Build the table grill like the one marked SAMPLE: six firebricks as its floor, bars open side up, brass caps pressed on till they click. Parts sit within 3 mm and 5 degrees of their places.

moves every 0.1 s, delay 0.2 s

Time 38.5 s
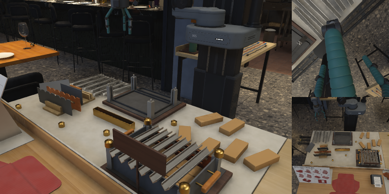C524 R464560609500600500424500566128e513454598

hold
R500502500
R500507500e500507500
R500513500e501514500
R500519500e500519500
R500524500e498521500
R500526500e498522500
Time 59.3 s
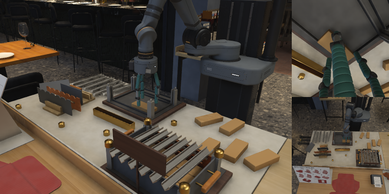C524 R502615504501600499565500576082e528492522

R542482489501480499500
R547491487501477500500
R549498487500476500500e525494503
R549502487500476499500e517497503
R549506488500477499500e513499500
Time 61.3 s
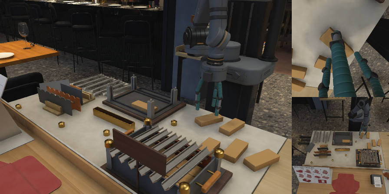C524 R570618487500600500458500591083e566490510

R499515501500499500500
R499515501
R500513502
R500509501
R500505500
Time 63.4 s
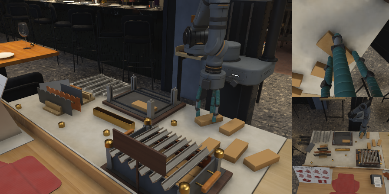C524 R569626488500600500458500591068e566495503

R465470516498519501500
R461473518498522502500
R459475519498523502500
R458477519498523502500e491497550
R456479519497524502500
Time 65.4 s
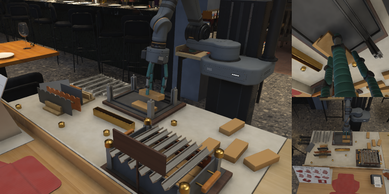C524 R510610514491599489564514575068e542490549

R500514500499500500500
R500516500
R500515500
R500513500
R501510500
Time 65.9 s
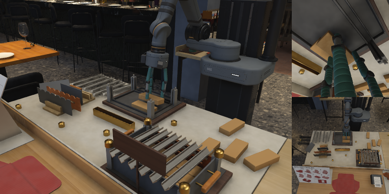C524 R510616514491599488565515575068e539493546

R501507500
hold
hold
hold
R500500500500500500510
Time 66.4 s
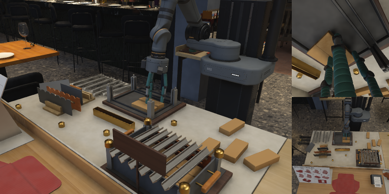C524 R510621514491599489564515575068e536496543

R500500500500500500509
hold
hold
R499501499
R498500497
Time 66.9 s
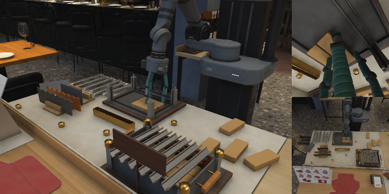C524 R510621514491599489564515575077e536496543

R497500496
hold
hold
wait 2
R500492500
R501482500500500500506
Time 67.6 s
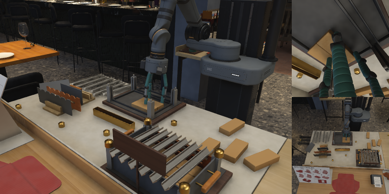C524 R509621513491599489564515575077e536496542

R505471499500498500500
R512465495501494500500
R524467488503488500500
R535475481504482500500
R542485476504478500500
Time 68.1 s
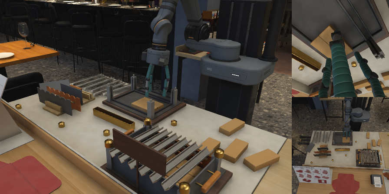C524 R511609512491599488561515578083e543489548

R545492474504477500500
R547498474504476500500
R547501474504476500500
R547504475504476499500
R547506474503476499500e511505474
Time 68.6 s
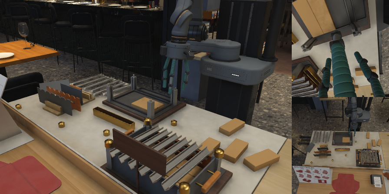C524 R533601499493599492526510596083e554485544

R546509474503476498500e512508473
R546510475503476498500e513508469
R545511475502477498500
R545513474502477498500
R544515475502477498500
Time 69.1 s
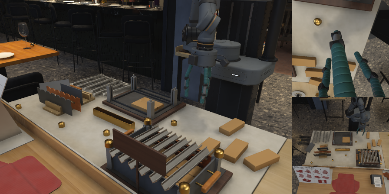C524 R559604486496600496480503598083e561487529

R542517476502478498500
R537518479501481498500
R529518484500485499500
R518515490500491499500
R509511495500495499500
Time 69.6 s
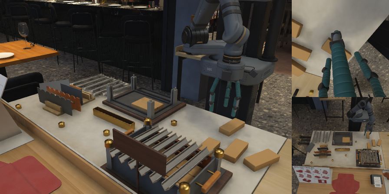C524 R582613473499600500442499582083e571494509

R503506498
hold
hold
hold
R499505500
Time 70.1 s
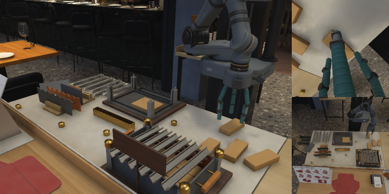C524 R588618470499600500435499576083e575497504

R499511501500500499500
R500515501
R499515501
R500512501
R500509501
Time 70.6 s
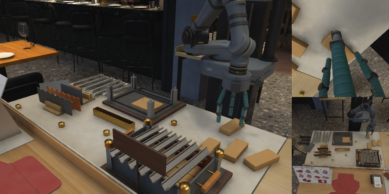C524 R587622471500600500435500576083e575499502

R500505500
hold
hold
R500499500500500500477
hold
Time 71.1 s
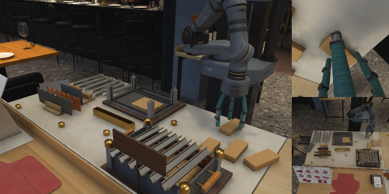C524 R587626471500600500435500576083e576502499

hold
hold
hold
hold
hold
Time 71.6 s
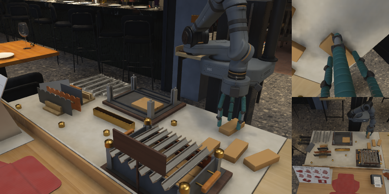C524 R587626471500600500435500576069e576502500

hold
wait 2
R498493502500501500500
R494485504500503500500
R485476511499508500500
R475470519499514501500
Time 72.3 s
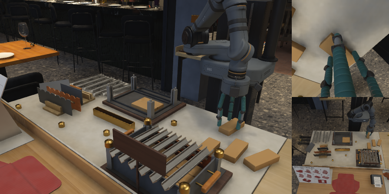C524 R587625471500600500435500576068e576501500

R469469524499517501500
R466471525499519501500
R465473526499520501490
R464474527499520501500
R463476528499521501500
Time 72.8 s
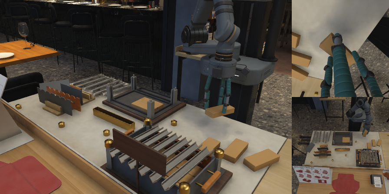C524 R573610481499600497457502590068e566490519

R462477529498521502500
R461478529498521502500
R461480529498522501500
R460483529498522500500
R459485529498522501500
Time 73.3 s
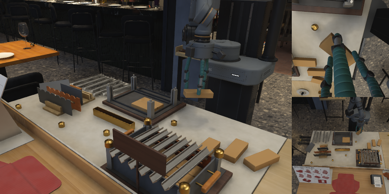C524 R553597496496600494494506600068e559483544

R459487530498523501500
R459490530497523501500
R458497530497523500500
R459506530497522500500
R464519526497519501500
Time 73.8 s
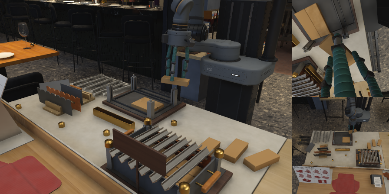C524 R531590512494599491536511593068e559482561

R472530520498515501500
R483534512499509501500e477510488
R493533505500504501500e480511487
R498524501e486510489
R500515500
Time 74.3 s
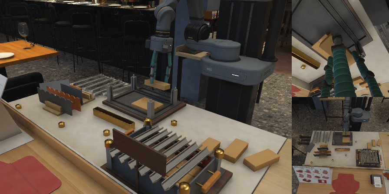C524 R514602524491599489563514576068e551485559

R500507499499500500500
hold
hold
hold
R504503501
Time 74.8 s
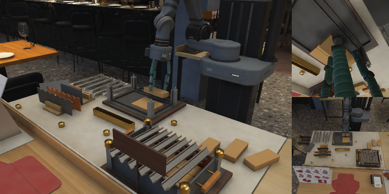C524 R514609525491599489564515575068e546488556

R507507501
R506511501499500499500
R503514500e493508496
R502515500e494511496
R501514500
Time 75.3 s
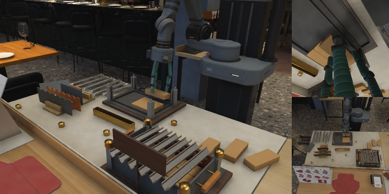C524 R516613525491599488564515575068e545489554

R501511500
R500508500
R500504500
hold
hold
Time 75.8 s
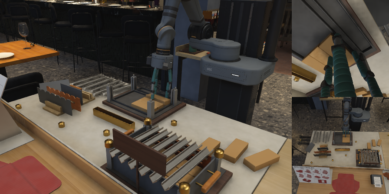C524 R516620525491599488564515575068e541494552

R500499500500500500500
hold
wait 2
R500500500500500500510
R500500500500500500509
hold
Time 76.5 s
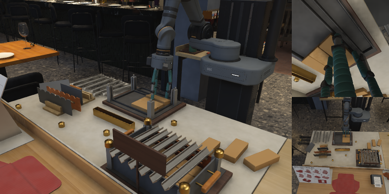C524 R516620525491599488564515575068e541494551

hold
hold
hold
R501492501
R501483502500500500506
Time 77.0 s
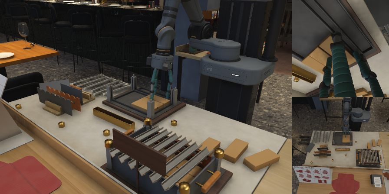C524 R516620525491599488564515575077e541494551

R501470501
R501459498501499500500
R504455490501495500500
R508458480502490500500
R512468468503485500500
